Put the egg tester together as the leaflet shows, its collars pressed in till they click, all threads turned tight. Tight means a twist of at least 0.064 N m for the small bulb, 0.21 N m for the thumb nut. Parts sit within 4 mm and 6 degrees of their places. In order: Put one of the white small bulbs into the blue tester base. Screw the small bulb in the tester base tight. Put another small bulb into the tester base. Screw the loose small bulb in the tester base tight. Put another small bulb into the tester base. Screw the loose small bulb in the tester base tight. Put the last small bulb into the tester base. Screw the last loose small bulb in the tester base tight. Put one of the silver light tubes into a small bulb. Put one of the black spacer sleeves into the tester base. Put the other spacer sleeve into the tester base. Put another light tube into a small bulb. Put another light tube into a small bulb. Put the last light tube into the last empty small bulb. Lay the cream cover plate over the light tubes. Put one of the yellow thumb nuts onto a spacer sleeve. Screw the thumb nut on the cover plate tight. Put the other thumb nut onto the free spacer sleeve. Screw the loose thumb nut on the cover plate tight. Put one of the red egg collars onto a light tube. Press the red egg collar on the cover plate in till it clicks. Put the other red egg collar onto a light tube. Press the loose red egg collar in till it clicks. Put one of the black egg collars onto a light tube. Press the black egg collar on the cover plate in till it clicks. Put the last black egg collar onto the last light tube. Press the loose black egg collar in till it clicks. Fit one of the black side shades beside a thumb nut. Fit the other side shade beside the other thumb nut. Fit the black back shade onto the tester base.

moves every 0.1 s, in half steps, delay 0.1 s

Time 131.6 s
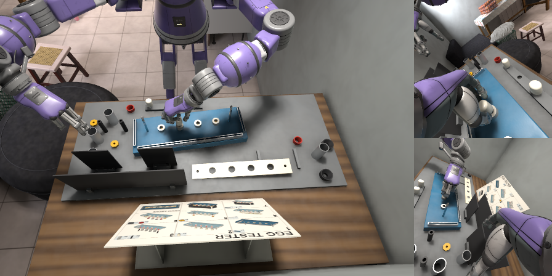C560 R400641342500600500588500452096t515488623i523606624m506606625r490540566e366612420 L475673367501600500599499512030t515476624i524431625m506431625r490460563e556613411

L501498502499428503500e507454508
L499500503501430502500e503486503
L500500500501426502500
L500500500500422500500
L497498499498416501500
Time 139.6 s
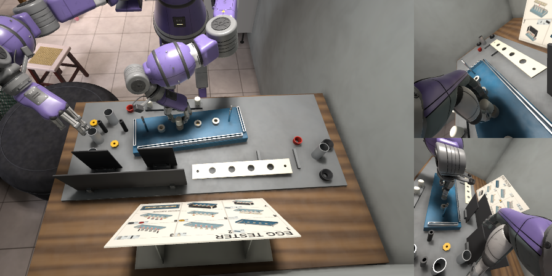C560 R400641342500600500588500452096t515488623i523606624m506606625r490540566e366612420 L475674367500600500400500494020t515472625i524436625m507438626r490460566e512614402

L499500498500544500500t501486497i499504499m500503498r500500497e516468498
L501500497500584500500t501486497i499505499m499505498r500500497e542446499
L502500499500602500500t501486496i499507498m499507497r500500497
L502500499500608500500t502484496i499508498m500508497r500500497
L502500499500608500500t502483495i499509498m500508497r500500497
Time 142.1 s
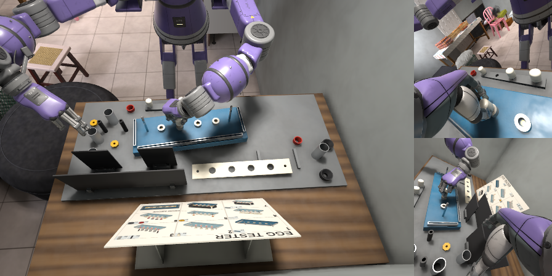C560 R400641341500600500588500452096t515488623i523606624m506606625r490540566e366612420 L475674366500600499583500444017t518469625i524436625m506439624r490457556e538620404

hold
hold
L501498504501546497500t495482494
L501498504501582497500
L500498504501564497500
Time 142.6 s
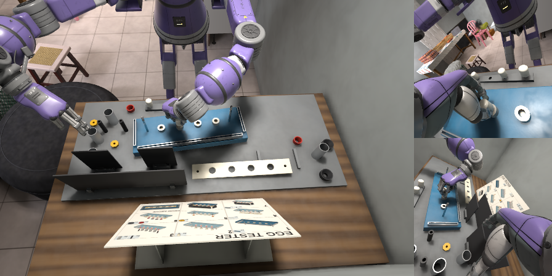C560 R400641342500600500588500452096t515488623i523606624m506606625r490540566e366612420 L475674366499600499561500421016t519469625i524437625m505439625r490457556e530619403

Lt493482494i499507498
Lt490482494
hold
Lt494487496i499504498m501505498
Lt498495499i500501500m500502500
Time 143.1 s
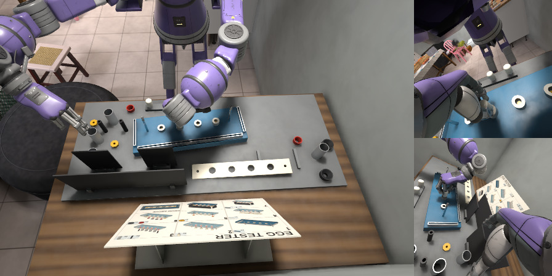C560 R400641342500600500588500452096t515488623i523606624m506606625r490540566e366612420 L476674366500600500537500407015t520469625i524438625m506438625r490457556e520619402

L499498503t501500500i500499500m499500500
Lt500501500i500498501m499499500
Lt500501499i500497500m500498499
Lt499501500i500497500m500497500
Lt498505500i500494500m500494500r500501501
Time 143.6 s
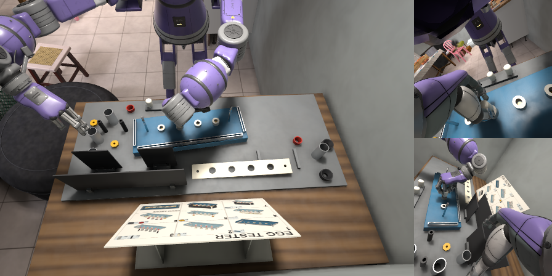C560 R400641342500600500588500452096t515488623i523606624m506606625r490540566e366612420 L475674367500600500537500407021t522472625i524436625m505437625r490457556e520619402

Lt495507499i500494500m501493500r500501505
Lt494506499r500502506
Lt496502499r500502506
Lt498500500r500501505
hold
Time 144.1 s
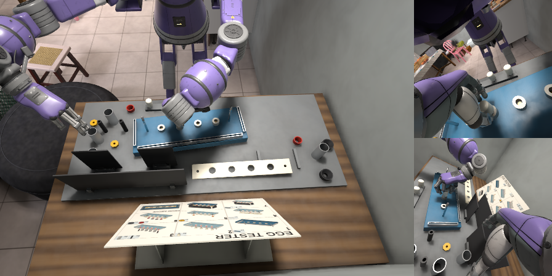C560 R400641342500600500588500452096t515488623i523606624m506606625r490540566e366612420 L475674367500600500537500407034t516478624i524429625m506429625r490460563e520619402

Lr500500502
hold
Lt499500500
L500496500
L500476500
L500452500
L501440502500492500500e519464499
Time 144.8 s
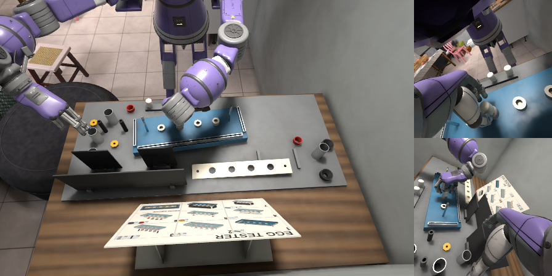C560 R400641342500600500588500452096t515488623i523606624m506606625r490540566e366612420 L475672367500600500537500407034t515478624i524429625m506429625r490460566e520618402

L500440506500480500500
L500464513500460500500
L501492519500444500500t500501500i500499500m500498500
L501506521501436502500e595506520
L500508522501432502500e593502525
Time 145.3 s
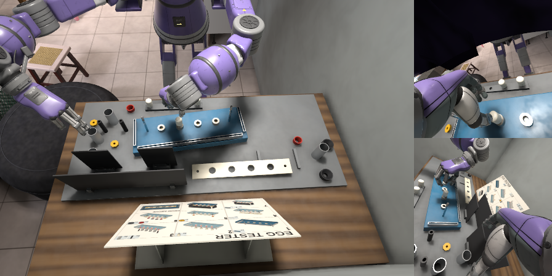C560 R400641342500600500588500452096t515488623i523606624m506606625r490540566e366612420 L475661369501600499561499420034t515478624i524429625m506429625r490460566e533613403

L500510522501430502500e588502529
L500510522501432502500e578500531
L501510521501432502500e569494532
L501508521499432503500e563486532
L500508522499432503500
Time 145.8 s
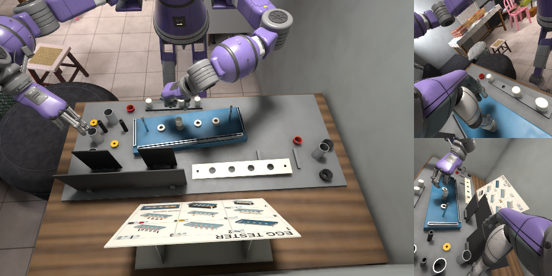C560 R400641342500600500588500452096t515488623i523606624m506606625r490540566e366612420 L475664375501600500596499471036t515479624i524428625m506427625r490460566e554612410

L500510522500432500500
L499510520500432500500
L500510522501432502500
L500508523501432502500
L500508523500434500500
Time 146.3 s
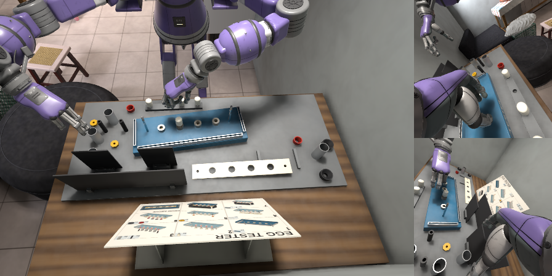C560 R400641342500600500588500452096t515488623i523606624m506606625r490540566e366612420 L475666380501600499596499527036t515479624i524428625m506427625r490460566e565605417

L500508522500432500500
L499508520500432500500e485508489
L498508518498430501500e476512481
L498508518498432501500e467514476
L499510520501432502500e455516472
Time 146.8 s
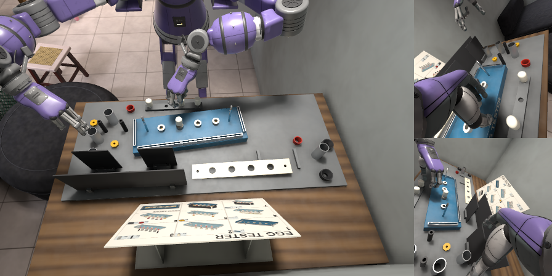C560 R400641342500600500588500452096t515488623i523606624m506606625r490540566e366612420 L475668386501600500562499578036t515479624i524428625m506427625r490460566e563605415

L499510520500432500500e445514467
L500510522499432498500e434516465
L500508522499432498500e428518467
L500510522502432499500e427522472
L499510520502434499500e429508475
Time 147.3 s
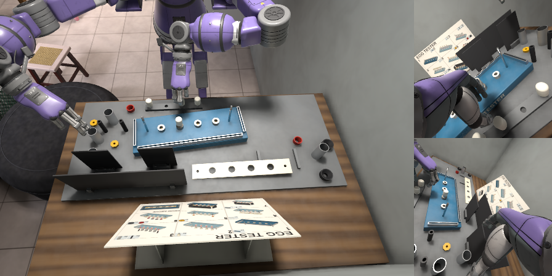C560 R400641342500600500588500452096t515488623i523606624m506606625r490540566e366612420 L475670391500600499505501600036t515479624i524428625m506427625r490460566e549610407

L501510519501442497500e433486480
L500508517499450498500e437470485
L500508513499462498500e450470491
L501510508502472499500e466478496
L501506504502484499500e482490498
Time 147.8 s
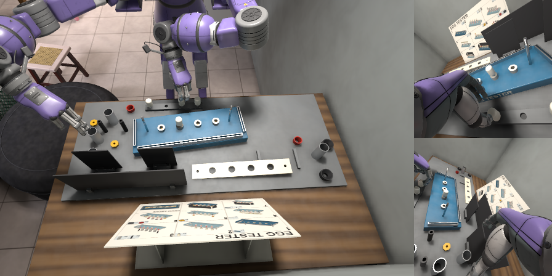C560 R400641342500600500588500452096t515488623i523606624m506606625r490540566e366612420 L475673396500600499454501589036t515479624i524428625m506427625r490460566e533607403

hold
hold
L500500500500500500500
hold
L500504500
L498518501
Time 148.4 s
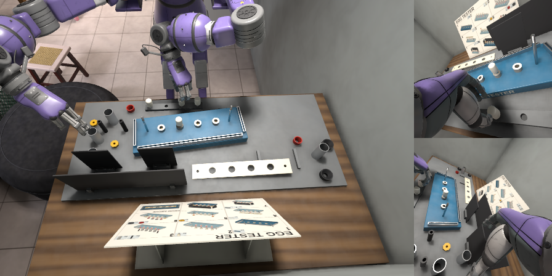C560 R400641342500600500588500452096t515488623i523606624m506606625r490540566e366612420 L475674397500600500445501583036t515479624i524428625m506427625r490460566e531605403

L498532501
L498538501
L500534500e491516499
L501528502
L500518500
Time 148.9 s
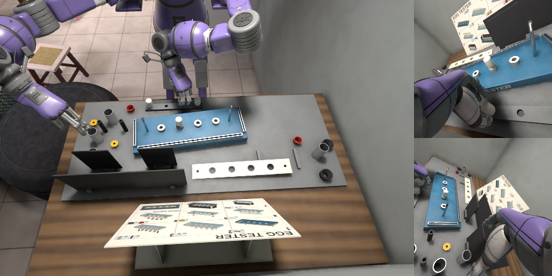C560 R400641342500600500588500452096t515488623i523606624m506606625r490540566e366612420 L475682397500600500445500583036t515479624i524428625m506427625r490460566e530610402

hold
L500502500
Lt500497500i500502500m500502500
Lt500495500i500504500m500504500
hold
Lt500496500i500504500m500504500
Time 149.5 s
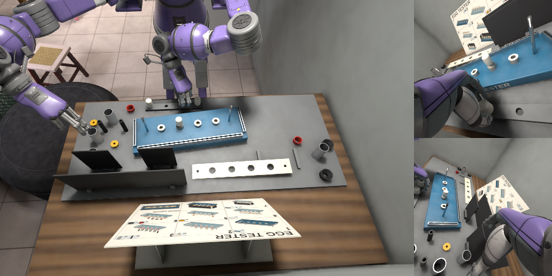C560 R400641342500600500588500452096t515488623i523606624m506606625r490540566e366612420 L475683397500600500445501584034t515478624i524429625m506428625r490460566e529611402

Lt500497500i500504500m500504500
Lt500497500i500504500m500504500
Lt500496500i500504500m500504500
Lt500496500i500504500m500504500
Lt500501500i500499500m500504500
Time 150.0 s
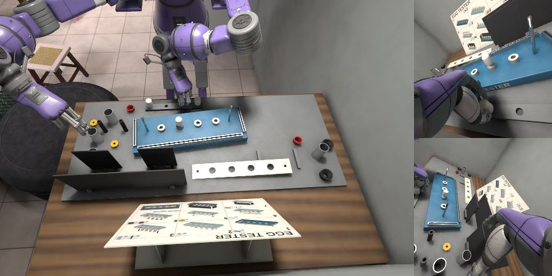C560 R400641342500600500588500452096t515488623i523606624m506606625r490540566e366612420 L475683397500600500445500584021t515472624i524436625m506435625r490460566e529611402

Lt500498499i499500500m501500500
Lt500493498i499502499m500501499r500499498
Lt500494499m500500499r500500497
Lt500496499r500500497
Li500502500r500500497
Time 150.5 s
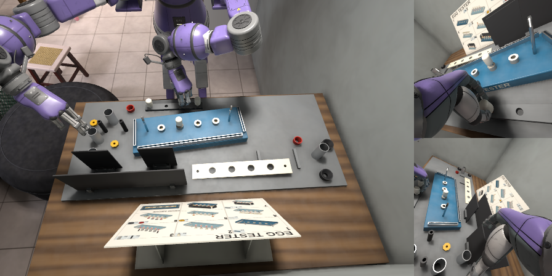C560 R400641342500600500588500452096t515488623i523606624m506606625r490540566e366612420 L475683397500600500445500584019t515471624i524436625m506436625r490459565e529611402

Lm500502500r500499498
hold
hold
L500494500
L500486500
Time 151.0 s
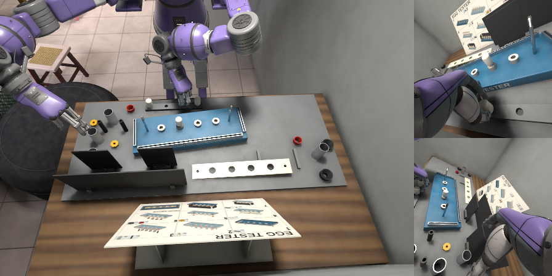C560 R400641342500600500588500452096t515488623i523606624m506606625r490540566e366612420 L475683397500600500445500584019t515471624i524436625m506436625r490459561e529611402

L500478500t501496499r500500499
L500472500i499503499
L500462500
L502454495m500503499
L514454475e520454508
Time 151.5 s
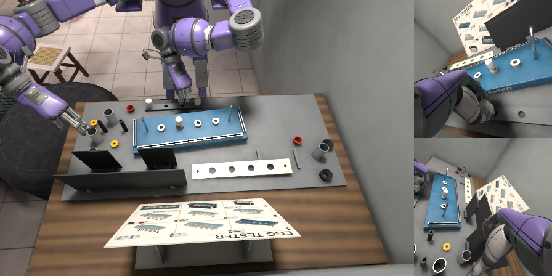C560 R400641342500600500588500452096t515488623i523606624m506606625r490540566e366612420 L475678397500600500445501584019t515471624i524437625m506436625r490459560e530608402

L530460455t501495499e537436514
L544470435e547448519
L550478422r500499499e556470518
L552482421
L547482425
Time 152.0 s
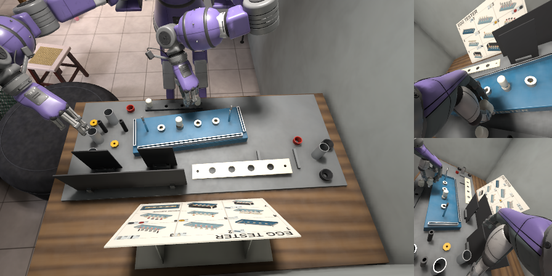C560 R400641342500600500588500452096t515488623i523606624m506606625r490540566e366612420 L482668386500600500445500583019t515471624i523437625m506437625r490459560e541596406

L539490438500498500500
L531496452
L517510472
L508522488
L501518497
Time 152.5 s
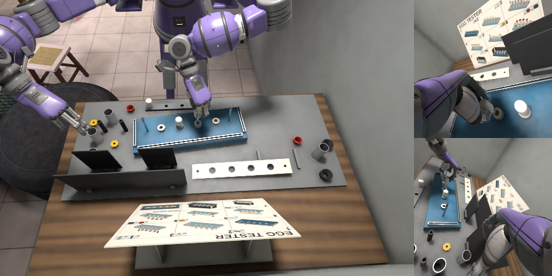C560 R400641342500600500588500452096t515488623i523606624m506606625r490540566e366612420 L493666370500600501444500583019t515471624i523437625m506437625r490458559e549596409

hold
hold
hold
L500508500
L498514501
L498514501e495502498
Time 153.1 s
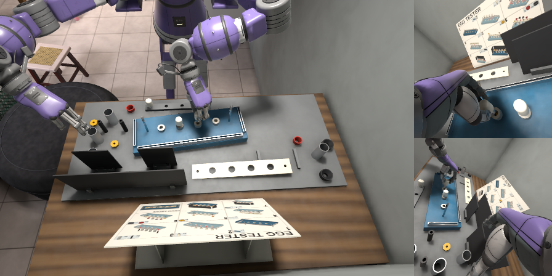C560 R400641342500600500588500452096t515488623i523606624m506606625r490540566e366612420 L493669369500600500444500583019t515471624i523437625m506437625r490458559e548598408

L498508501
L500506500
L500506500
L500504500
L500506500
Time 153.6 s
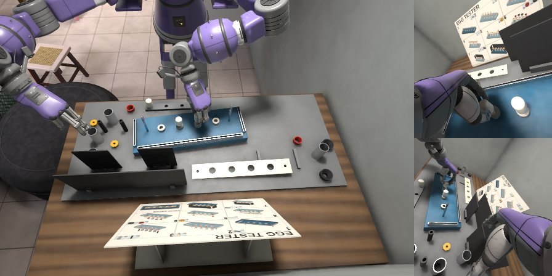C560 R400641342500600500588500452096t515488623i523606624m506606625r490540566e366612420 L493671369500600500444500583019t515471624i523437625m506437625r490458559e548599408

hold
hold
L501504502t500493499m499503499
L501508502501508502500t500490498i500505499m499505498r500500499
L500508500501544502500r500499498
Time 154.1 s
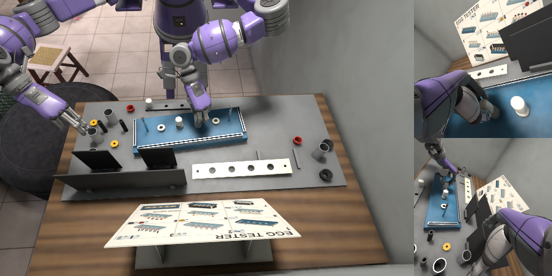C560 R400641342500600500588500452096t515488623i523606624m506606625r490540566e366612420 L493672369500600500445500583018t515470624i523437625m506437625r490458559e548599408

L500506500500584500500t500490498i500506499r500499497e570494534
L503506501500606500500e579488545
L501506502500610500500
L501504502500606500500e564492545
L501506502501602502500
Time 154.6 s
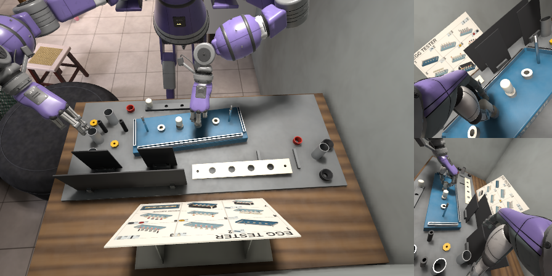C560 R400641342500600500588500452096t515488623i523606624m506606625r490540566e366612420 L493673369501600500521500598017t515470624i525438625m505437624r490457556e563598416

Re500500500 L501506502501586502500e517470522
L501504502501566502500
L500504500500556500500
L500504500500554500500e504516499
L500504500500556500500e521562499
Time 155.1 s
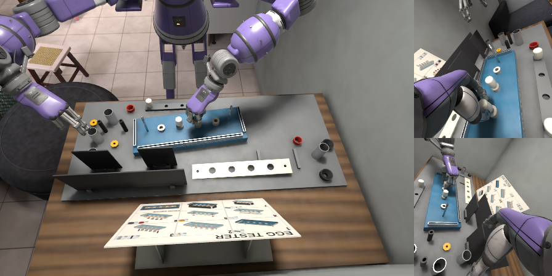C560 R400641342500600500588500452096t515488623i523606624m506606625r490540566e366612420 L493673369500600500574500567017t514469624i525438625m505437624r490457556e567591421

L500504500501562502500e521590499
L500504500501566502500e509590495
L500504500501574502500e488586485
L500504500500592500500
L500504500500606500500
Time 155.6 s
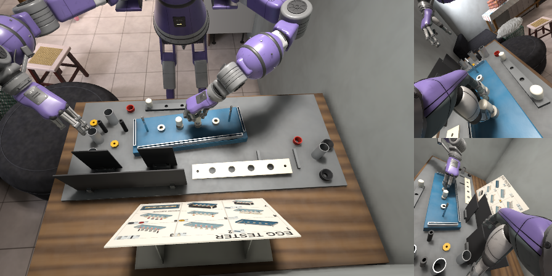C560 R400640342500600500588500452096t515488623i523606624m506606625r490540566e366612420 L493673369500600500599500515017t515470624i525438625m505437624r490457556e569611420

L498504501500608500500
L498502501500610500500e405510446
L498502501502610499500e393494448
L498502501502598499500t501494498i499503499m500502499
L499502503502568499500t500499500i500501500m500501500
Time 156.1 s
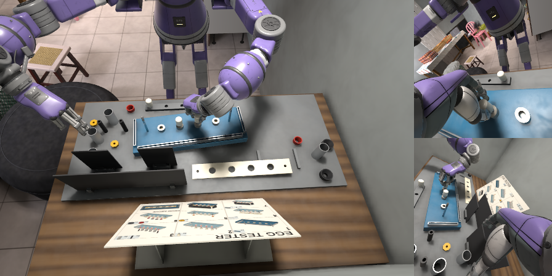C560 R400641342500600500588500452096t515488623i523606624m506606625r490540566e366612420 L493673369499600500561500421017t515470625i525438625m505438624r490457556e548616407

L499502503499520498500t500501500i500499500m500499500e481494494
L501502502499458498500t499501500i500498500m500498500
L500502500500414500500t500501500i500497500m500497500e581498529
L502500499501396502500t500501500i500497500m500496500
L500498500501396502500t500503500i500494500m500495501r500501503
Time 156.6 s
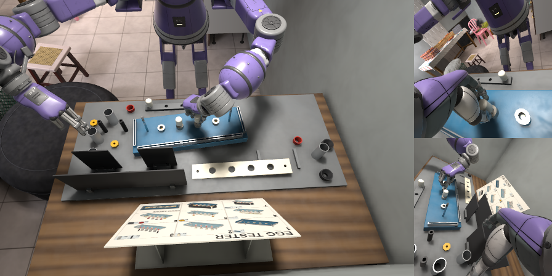C560 R400641342500600500588500452096t515488623i523606624m506606625r490540566e366612420 L493674369500600499577499436022t515473625i525435626m505435624r490457556e549616408

L500498500501394502500m501497501r500502506e589482554
L500498500501398502500i499497500r500503507
L500496500499408503500m501499500r500501505
L500498500499412503500r500500504e535446530
L500498500499424503500
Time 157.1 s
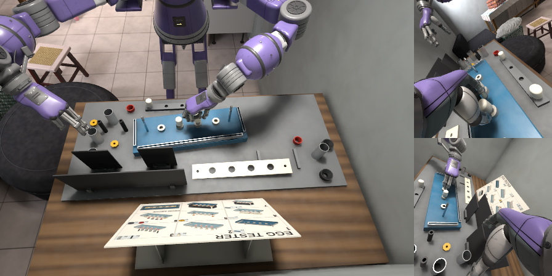C560 R400641342500600500588500452096t515488623i523606624m506606625r490540566e366612420 L493673369501600500597499522030t514476625i524430626m506431625r490460564e569611419

L501498502501434502500r500500502
L499500503501438502500e494454502
L498500501500438500500
L498500501500434500500
L500500500500432500500e489506489
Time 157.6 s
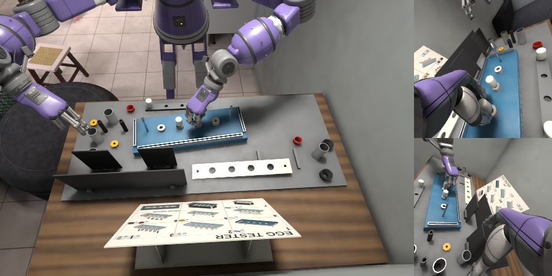C560 R400641342500600500588500452096t515488623i523606624m506606625r490540566e366612420 L493673370500600500567500574030t514476625i524430626m506431625r490459566e570598422

L499498498500420500500
L499498496500408500500
L499500498498400501500e446512458
L500500500500394500500
L500500500500392500500e415508451
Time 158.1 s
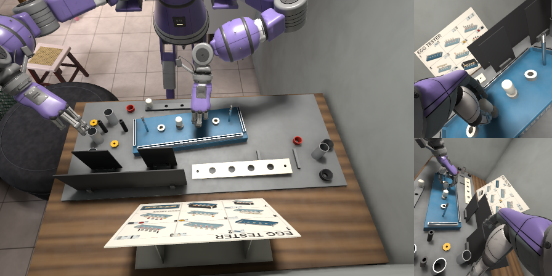C560 R400641342500600500588500452096t515488623i523606624m506606625r490540566e366612420 L493673369499600500493500600030t514476625i524430626m507431625r490459566e563601416

L498502501502394499500
L498500501501394497500e411518461
L500502500503396497500e416510469
L501502502502396499500e414488476
L499502503502398499500e423486484
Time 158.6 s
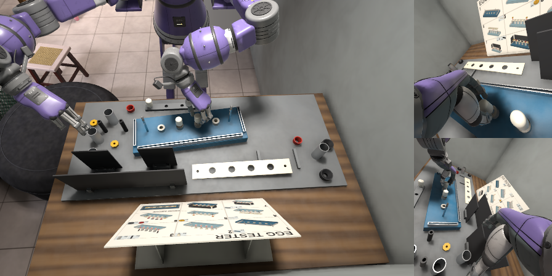C560 R400641342500600500588500452096t515488623i523606624m506606625r490540566e366612420 L493673369499600500414499551030t514476625i524430626m507431625r490459566e541604405

L498496501502410499500t501493500i500505500m500505500
L498498501502440499500e462496495
L500498500502466499500t500494500i500506500m500505500
Lt500500499i500506500m500505500
Li500506500m500505500
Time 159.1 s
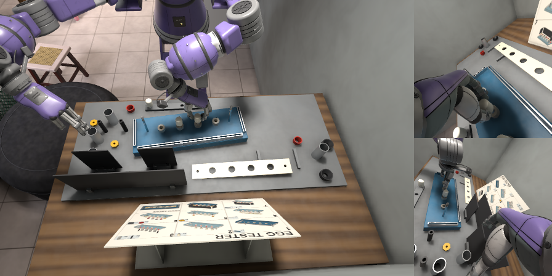C560 R400641342500600500588500452096t515488623i523606624m506606625r490540566e366612420 L492673369500600500400500494020t515471625i524436626m507436625r490459566e528602403

Lt501496499i500502499m500501500
Lt501490499i499502499m500501499r500500499
L498500501500524500500t501486497i499504498m500503498r500500497
L500500500498564501500t501485496i499506498m499505497e524474506
L502500499498592501500t501488497i499508498r500500497
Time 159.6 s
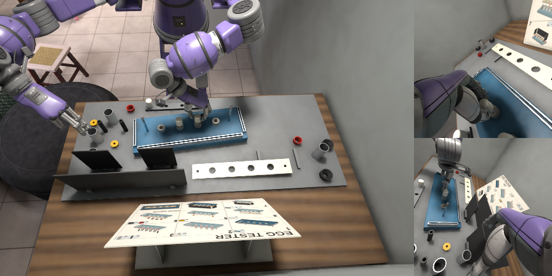C560 R400641342500600500588500452096t515488623i523606624m506606625r490540566e366612420 L492673369500600500400500507018t515469625i524436626m507437625r490459564e529602403

L502500499500604500500r500500497
L502500499500602500500i499507498m500505498e562468522
L500500500500602500500r500500497
L500500500500602500500
L500500500500604500500t501487496r500499497e585486539
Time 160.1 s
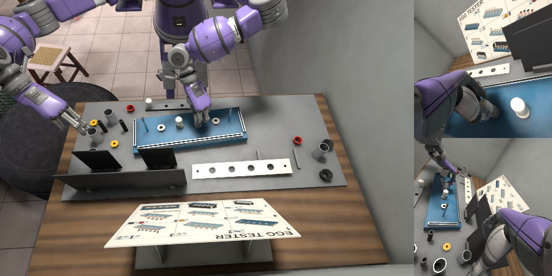C560 R400641342500600500588500452096t515488623i523606624m506606625r490540566e366612420 L493673369500600500439500579017t515470625i524437626m506437625r490459560e544593407

L500500500498604501500
L500500500500602500500e574492545
L500498500500600500500r500499498
L498500501501594502500e537486531
L499500503501582502500e509468518
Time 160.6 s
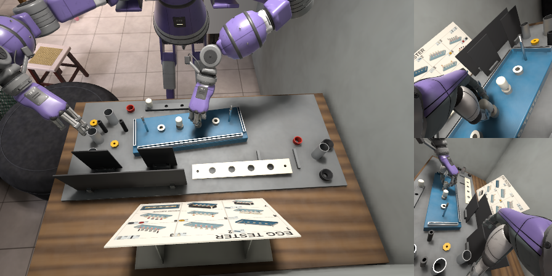C560 R400641342500600500588500452096t515488623i523606624m506606625r490540566e366612420 L493673369501600500538500592017t514469624i524437626m506437625r490458556e563591418

L499500503501566502500e481448507
L498498501501552502500e477460500
L497498499500542500500t503489497r500499500e500500500
L497498499498540501500
L498498501498544501500e542578504
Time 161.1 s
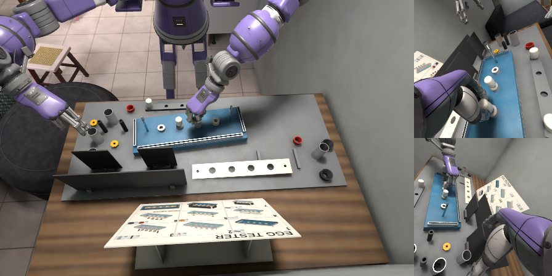C560 R400641342500600500588500452096t515488623i523606624m506606625r490540566e366612420 L493673369500600500580500560017t514470624i524437625m506437625r490457556e563584420

Re500498500 L498498501500558500500e540608500
L498498501500570500500m500504499e521612494
L501498502500578500500
L501498502500592500500
L499498503500600500500t501488497m500505498
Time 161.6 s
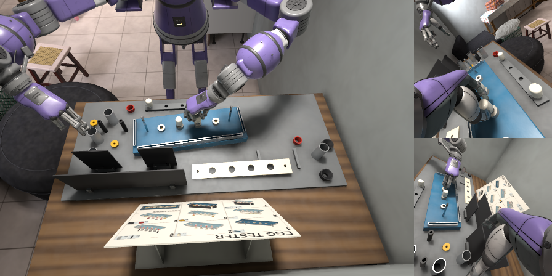C560 R400641342500600500588500452096t515488623i523606624m506606625r490540566e366611420 L493673369500600500600500505017t515469624i524437626m506437625r490457556e568607419

L499498503500606500500
L499498503500606500500e412512452
L499498503499604498500
L499498503499594498500t501492498i499504499m500503499
L499498503499566498500t500498500i500501500m500501500
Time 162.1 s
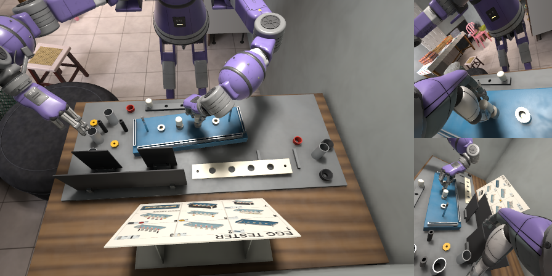C560 R400641342500600500588500452096t515488623i523606624m506606625r490540566e366612420 L493673369498600500562501421017t514470625i524438625m506438625r490457556e548615407

L501498502499524496500t500500499i500499500m500499500e476492492
L500500500499462496500t500500499i500497500m500497500
L500500500499416498500t500500499i500497500m500496500e576492525
L504500500501398497500t500501500i500496500m500496500
L504500500500392500500t501504500i500495500m500495500r500501503
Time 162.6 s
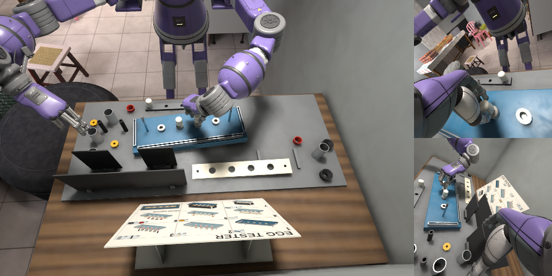C560 R400641342500600500588500452096t515488623i523606624m506606625r490540566e366612420 L492673369500600500575500434024t514474624i524435625m506435625r490457556e548614407

L502500499500392500500t501503500r500502506e591482554
L500500500500398500500r500503507
L500500500499408503500r500502506e554458542
L500500500498412501500t500499500r500501504
L500498500498422501500e513432519
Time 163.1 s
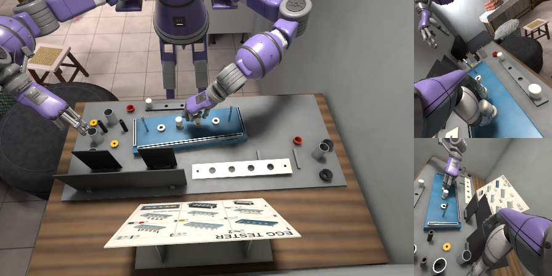C560 R400641342500600500588500452096t515488623i523606624m506606625r490540566e366612420 L493673369500600500599499512031t515476624i524431625m506430625r490460563e568608419

L500500500499434503500
L501500502501440502500r500500501e500468506
L499500503500438500500e510510505
Re500502500 L498500501500430500500e511546502
L502500499500422500500e502554493
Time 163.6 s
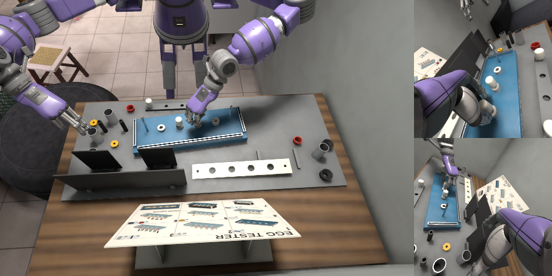C560 R400641342500600500588500452096t515488623i523606624m506606625r490540566e366612420 L493673370500600501568499573030t515476624i524431625m506430625r490460566e570598422

L500496496498412501500
L499500498498404501500
L497498499498396501500e440508454
L498500501500394500500
L499500498501394497500e410498448
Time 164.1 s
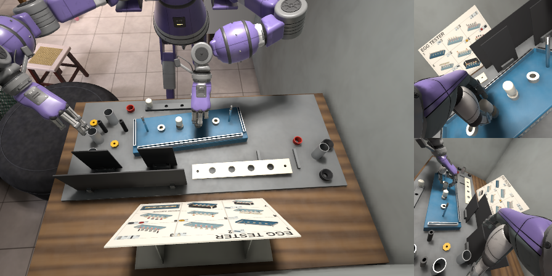C560 R400640342500600500588500452096t515488623i523606624m506606625r490540566e366612420 L493672369498600500489500599030t515476624i524431625m506430625r490460566e564607416

L500504500501396497500e410500454
L500500500501396497500e409502461
L499502503504394499500e407482469
L499500503504396499500e411456478
L500498500501398497500t500499500i500501500m500501500e424470486
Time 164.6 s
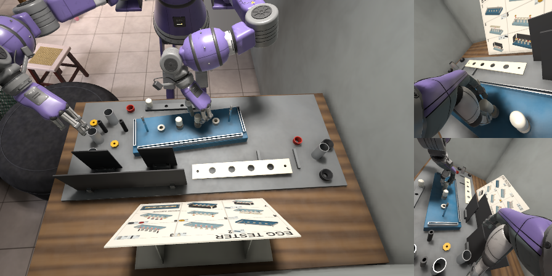C560 R400641342500600500588500452096t515488623i523606624m506606625r490540566e366612420 L493673369499600500412499547030t515476624i524431625m506430625r490460566e541606405

L500500500501418497500t500495500i500505500m500505500
L500502500502446499500t500495500i500505500e468504495
L500502500500472500500t500495500i500505500m501505500
Lt500501500i500506500m501505500
Lt500501500i500506500m500505500
